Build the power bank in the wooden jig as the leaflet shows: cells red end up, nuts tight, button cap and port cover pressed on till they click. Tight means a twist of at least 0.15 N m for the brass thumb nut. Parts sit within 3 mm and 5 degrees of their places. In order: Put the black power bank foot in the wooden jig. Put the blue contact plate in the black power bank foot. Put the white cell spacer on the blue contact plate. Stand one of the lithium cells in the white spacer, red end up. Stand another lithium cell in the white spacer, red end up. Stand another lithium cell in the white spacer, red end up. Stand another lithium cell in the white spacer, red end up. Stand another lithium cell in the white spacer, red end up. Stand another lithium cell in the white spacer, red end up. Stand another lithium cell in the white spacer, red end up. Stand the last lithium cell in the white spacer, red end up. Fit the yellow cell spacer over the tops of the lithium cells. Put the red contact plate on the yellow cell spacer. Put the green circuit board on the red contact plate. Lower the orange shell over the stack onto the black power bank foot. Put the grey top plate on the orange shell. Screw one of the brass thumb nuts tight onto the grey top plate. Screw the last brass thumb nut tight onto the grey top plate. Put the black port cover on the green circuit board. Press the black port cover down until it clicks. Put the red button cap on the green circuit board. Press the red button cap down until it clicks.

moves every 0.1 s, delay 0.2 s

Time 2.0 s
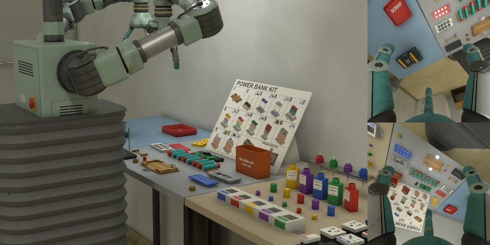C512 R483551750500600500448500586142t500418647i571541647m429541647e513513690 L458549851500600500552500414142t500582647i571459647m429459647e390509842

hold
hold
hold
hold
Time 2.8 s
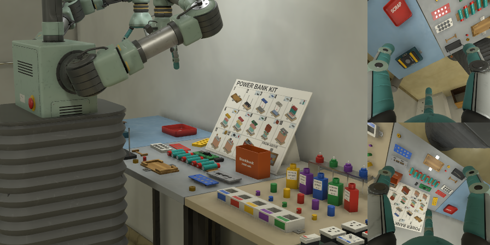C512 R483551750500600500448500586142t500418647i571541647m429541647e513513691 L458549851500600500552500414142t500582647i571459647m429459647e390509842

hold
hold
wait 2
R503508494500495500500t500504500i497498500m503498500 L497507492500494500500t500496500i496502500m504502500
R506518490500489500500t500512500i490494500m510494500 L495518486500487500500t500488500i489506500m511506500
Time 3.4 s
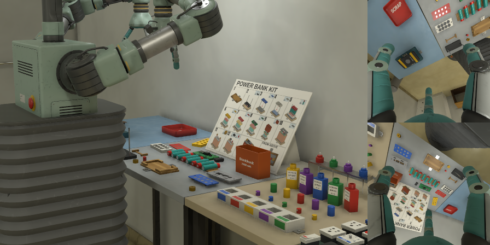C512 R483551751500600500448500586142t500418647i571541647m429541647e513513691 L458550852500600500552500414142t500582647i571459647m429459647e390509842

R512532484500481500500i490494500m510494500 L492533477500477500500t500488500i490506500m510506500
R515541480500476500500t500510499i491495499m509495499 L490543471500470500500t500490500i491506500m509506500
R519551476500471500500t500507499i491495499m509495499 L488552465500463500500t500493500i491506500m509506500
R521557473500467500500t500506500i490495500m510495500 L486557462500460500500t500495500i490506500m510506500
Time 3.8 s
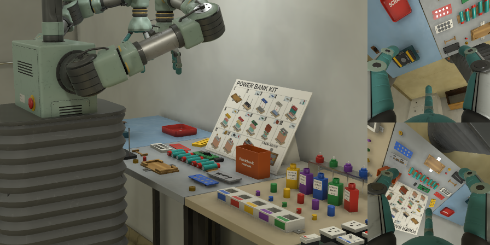C512 R485557748500600500439500579127t500428647i562536647m438536647e515517688 L456555848500600500563500422127t500572647i562464647m438464647e388513844

R522560472500465500500t500505500i489494500m511494500 L486560460500457500500t500495500i490505500m510505500
R522560471500465500500t500506500i489494500m511494500 L485561460500457500500t500494500i490505500m510505500
R522560472501465500500t500507500i490494500m510494500 L486561460500456500500t500493500i496502500m504502500
R522560472501465500500t500508500i496497500m504497500 L485560461500457500500t500492500i496502500m504502500
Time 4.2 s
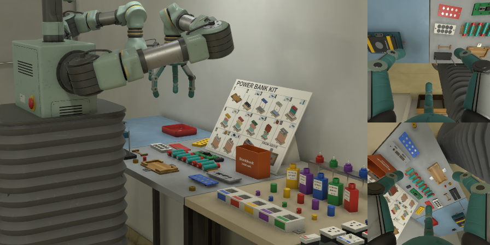C512 R492577740500600499414500550106t500436646i551530647m449530647e521529677 L452575836500600500591500459106t500564647i551471647m449471647e384527850

R522560472500464500500t500509500i496497500m504497500 L486560460500457499500t500491500i497502500m503502500
R522560472500464499500t500509500i497498500m503498500 L485560461500458499500t500499500i493504500m507504500
R522560472500465499500t500509500 L485561461499462499500t500484498i474515494m526515494
R521559473500466499500t500509499i484491497m516491497 L486560462499469500500t500498500i500500499m500500499
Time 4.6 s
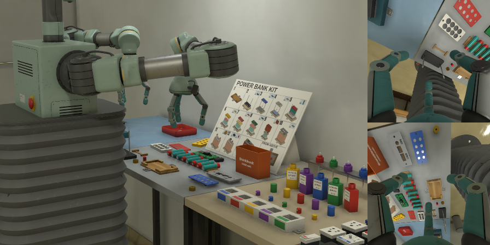C512 R500599730500600500400500509087t500445646i543525647m457525647e523541664 L447598822500600501599500510091t500555647i546474647m455474647e384541852

R519554475500468500500t500502500i499499500m501499500 L487556464499480500500t500497500i501499500m499499500
R517547478500472500500t500500501 L489549468t500505500i514492502m487492502
R512537484500479500500 L491539477
R507527490500486499500 L494529484i505498500
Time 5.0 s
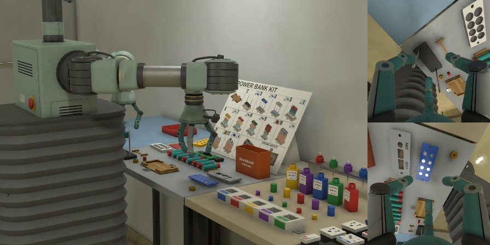C512 R509622720500600500407500463067t500455646i535520646m465520646e522553651 L442622807500600500587500549075t500549647i538478646m462478646e389559852

R503515495i501501500m499501500 L496516492
Rt500500499
Lm499500500
L499499500
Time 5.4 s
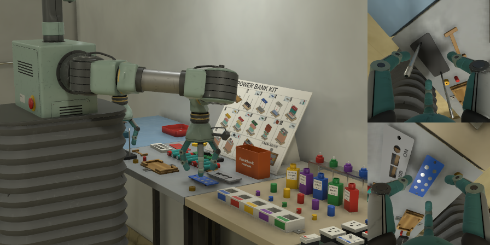C512 R512632716500600500415500448075t500454647i540522647m460522647e522556649 L440632802500600500587500550085t500551646i544475646m457475647e391565851

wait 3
R499498500 L499498500
hold
hold
R499498499 L499498499
hold
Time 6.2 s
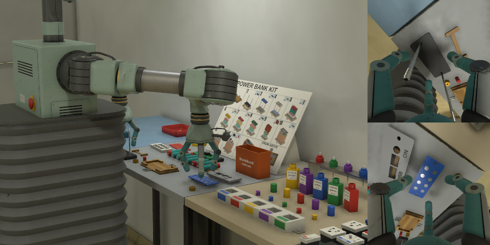C512 R512632716500600500415500448076t500454646i540523646m460523646e522556649 L440632802500600500587500550085t500551646i544475646m456475647e390565851

hold
L499491498
L499487497500499500500
L500493495500497500500
L500506494500496500500
L500510495
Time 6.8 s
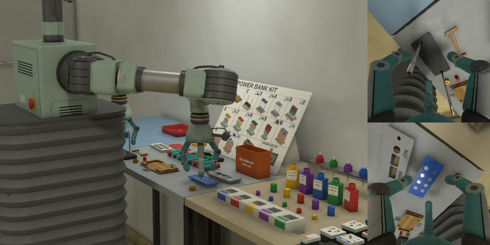C512 R512632716500600500415500448076t500454646i540523646m460523646e522556649 L440630801500600500587500550085t500551646i544475646m456475647e391564851

R499499500 L499506498500498500500
hold
hold
hold
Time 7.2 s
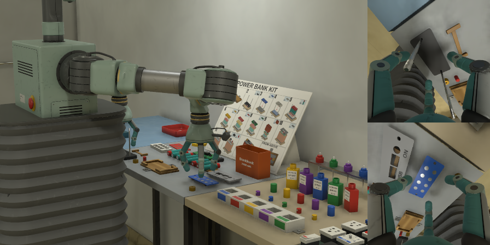C512 R512632716500600500415500448076t500454646i540523646m460523646e522556649 L440632800500600500585500553085t500551646i544475646m456475647e392566851

L499507500
L499516500
L499521500
L500518500
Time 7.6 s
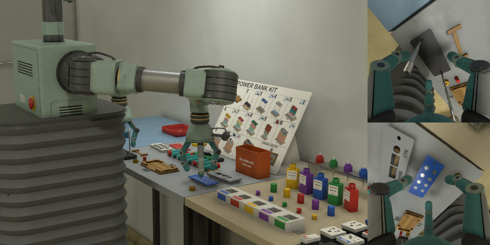C512 R512632716500600500415500448076t500454646i540523646m460523646e522556649 L440633800500600500584500554085t500551646i544475646m456475647e392566851

L500511500
hold
L499500499
hold
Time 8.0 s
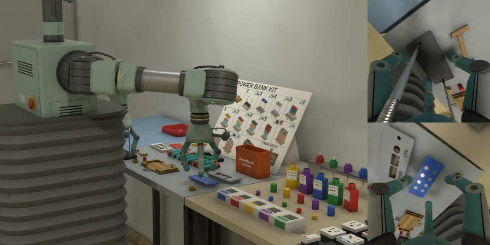C512 R512632716500600500415500448076t500454646i540523646m460523646e522556649 L440640800500600500584500554085t500551646i544475646m456475647e391570850

Lt500495500i495502500m504503500
L499499499501499500500
Lt500495500i495502500m504502500
Lt500495500i496502500m505502500
Lt500495500i496503500
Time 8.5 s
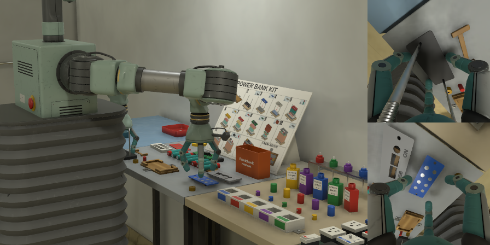C512 R512632716500600500415500448076t500454646i540523646m460523646e522556649 L440640800500600500584500554077t500546646i540477646m459477647e392570850

Li496502500m504502500
Lt500498500
Lt500495499i493504499m507505499
Lt500492499i491506498m510507498
Li493506498m508506498
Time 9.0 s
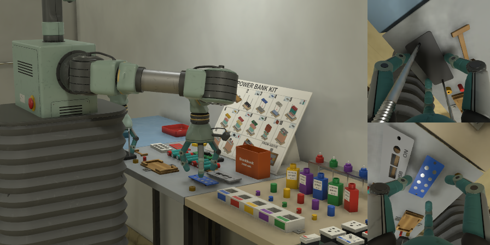C512 R512632716500600500415500448076t500454646i540523646m460523646e522556649 L440639800500600500584500554071t500544647i536478646m463478647e392570850

Lt500489498i493507498m507506498
Lm505506499
Li495508499
Lt500490498m504507499
hold
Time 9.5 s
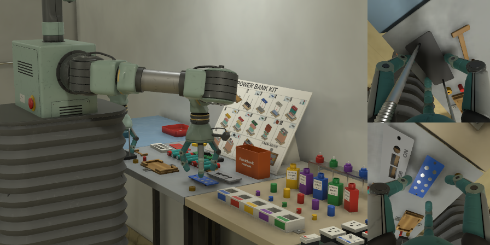C512 R512632716500600500415500448076t500454646i540523646m460523646e522556649 L440640800500600501584500554065t500543646i533479646m467479646e392570850

hold
L502489497i496509499
L506478491
L517469478500501500500i497509499m503507499
L528468464
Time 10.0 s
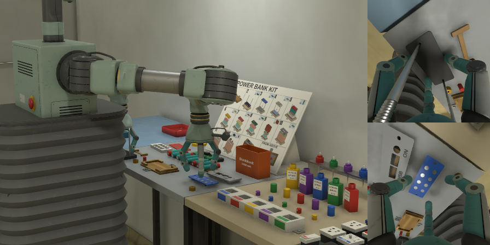C512 R511632716500600500415500448076t500454646i540523646m460523646e522556649 L440638800500600500584500554065t500544646i533480646m467479646e392570850

L539473451e572493477
L545480444500501500500m502508499e578495468
L548490441
L547499441500501500500
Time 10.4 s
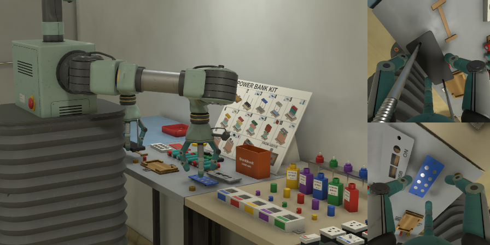C512 R512631716500600500415500448076t500454646i540523646m460523646e522556649 L451628787500600500584500554065t500544646i534480646m467479646e408567846

L544507445
L538512451
L528515463500501499500
L518514476
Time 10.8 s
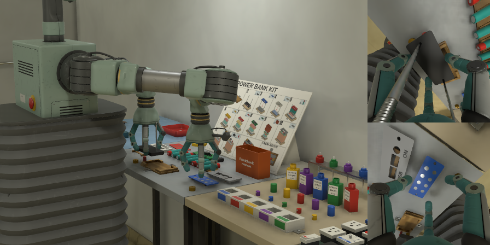C512 R512632716500600500415500448076t500454646i540523646m460523646e522556649 L469629765499600501585500553066t500544646i533480646m467480646e438569827

L509509488
L503503496
hold
hold
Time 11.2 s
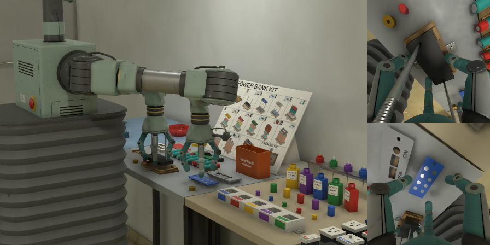C512 R512632716500600500415500448076t500454646i540523646m460523646e522556649 L475633758500600501585500552065t500544646i533480646m467480646e443572820

hold
hold
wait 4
R498507501 L499502500
R498515501 L499506500m501507500
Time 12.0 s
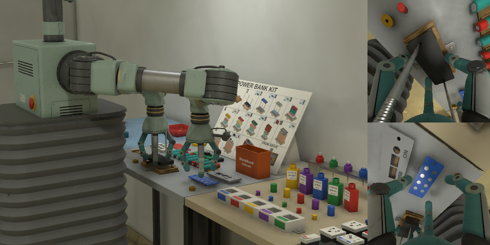C512 R512632716500600500415500448076t500454646i540523646m460523646e522556649 L475633758500600501585500552065t500544646i533480646m467480646e444572820

R498520501 L499508500501499501500
R498518501 L499507500t500490499i498507499
R498511501 Lm501506499
hold
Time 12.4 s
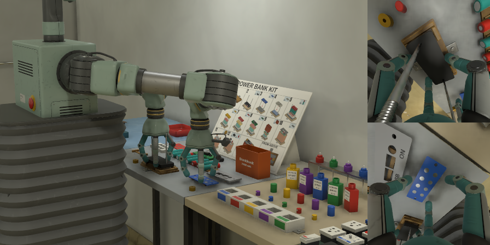C512 R511637716500600500415500448076t500454646i540523646m460523646e522559650 L475635758499600501585500552066t500544646i533480646m466480647e443573820

hold
hold
Rt500508500i496498500m504498500 Lt500495500i499503500m500503500
R499499500t500510500 Lt500501500i500501500m501500500
Rt500505500i496498500m504498500 Lt500501500i501499500m499499500
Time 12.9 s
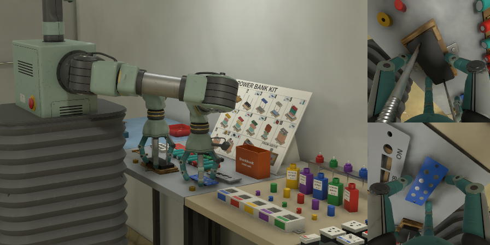C512 R511639717500600500415500448076t500454646i540523646m460523646e522561650 L475636758499600501585500553066t500545647i534481646m466481646e444573820

Rt500504500i496498500m504498500 Lt500502500i503499500m497498500
Rt500499500i500499500m504497500 Lt500503500i504498500m496498500
Ri501500500m504497500 Lt500506500i509495500m490494501
Rt500502500i497498500m502498500 Lm489494501
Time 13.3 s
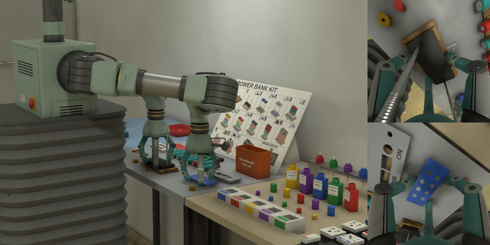C512 R511639717500600500415500448066t500461646i536521647m464521647e522561650 L475636758499600501585500553069t500547647i534480647m466480646e444573820

Rt500507499i492495499m505497499 Lt500501500m488494501
Rt500509498i490494498m506496498 Lm490495500
Rt500509498m507495498
Rt500509498i495495498m506494498 Lm500499500
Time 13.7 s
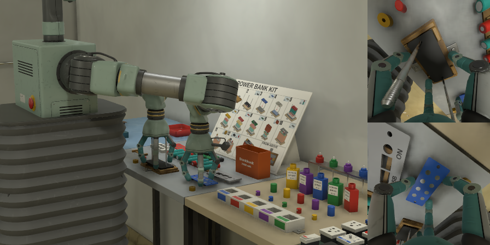C512 R511639717500600500415500448062t500461647i534520647m467520647e522561650 L475636758499600501585500553084t500553647i542475647m458476647e444573820

Ri497494499 Lm504502500
Ri494495499m506495499
hold
hold
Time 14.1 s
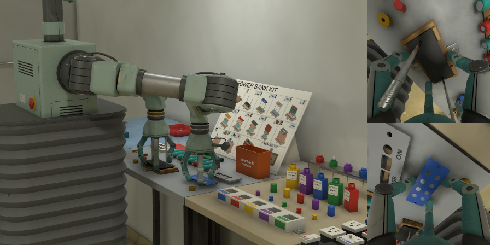C512 R511639716500600500415500448058t500462646i530519646m469519646e522561650 L475636758499600502585500553088t500551647i543475647m453473647e444573819

hold
L497491504
R498497501i497494499m503494499 L494483510499501500500
R497488502 L487478523
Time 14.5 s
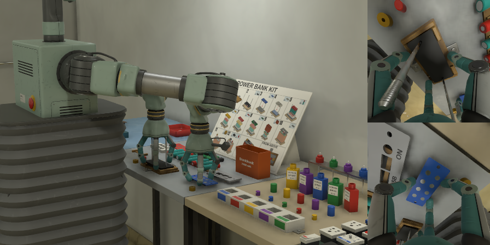C512 R511639716500600500415500448056t500462646i529520646m471520646e522561650 L475636758499600502585500553086t500551647i543475647m456474647e444573820

R495475505 L479479536499502500500t500496499i497502500m504502500
R489460512 L473481550500502499500
R482450520 L470484558t500499500i499501500m501501500
R475443527 L475488563500502500500t500496500i494504500m506503500
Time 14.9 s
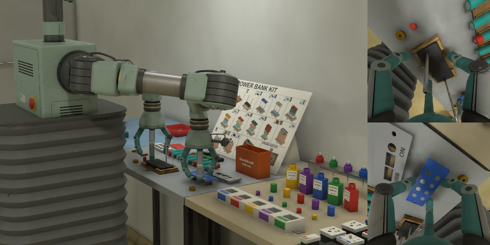C512 R511635717500600500414500448056t500462646i529519646m471519646e522559650 L470629767499600501586500551082t500549647i542475647m457475647e439569826

R470441532 L482492566500502500500t500498500i499501500m502501500
R465447539 L494496568500503500500t500496500i496502500m504503500
R459457545e501475559 L503500568t500500501i501499500m499500500
R454472552500500501500i497493498m503494498e497483569 L514505566500502500500t500501500
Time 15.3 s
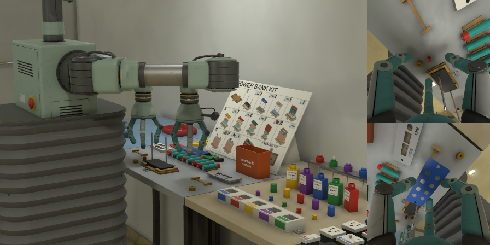C512 R501613729501600500415501448056t500462646i529519646m471519646e524547663 L462625792500600501587500549074t500546646i539478647m461477647e415562844

R452485554e492493574 L521508563500502500500t500501500
R453495552 L524510556500502500500
R458500546 L523510547500502500500
R468503534 L517511533
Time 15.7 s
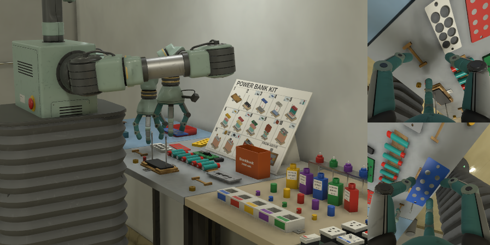C512 R486606745500600499415500448056t500462646i529519646m471519646e523542682 L467628813500600500588500547075t500546647i539477647m461478647e407560847

R478505523 L512510521500501499500
R489504511 L506506510
hold
Ri498494499m502493499
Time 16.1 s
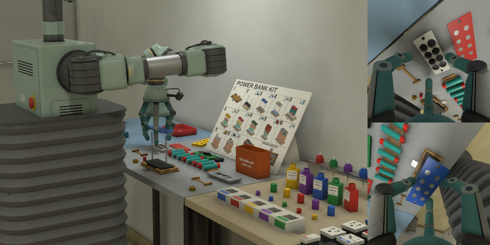C512 R475607758500600499415500448056t500461646i529519646m471519645e517544703 L474632826500600499589501545075t500546647i539477647m460477647e407561847

R500499498501499500500
hold
hold
hold
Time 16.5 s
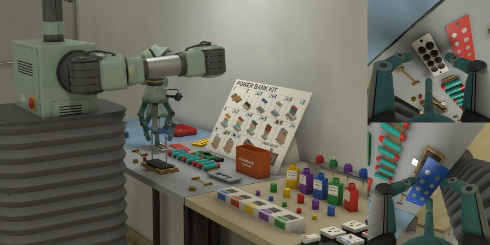C512 R475608759500600500415500447056t500461646i529519646m471518646e517545703 L474632826500600499589500545075t500546647i539477647m460477647e407561847

hold
R499499498
R500499497 L500498497
hold
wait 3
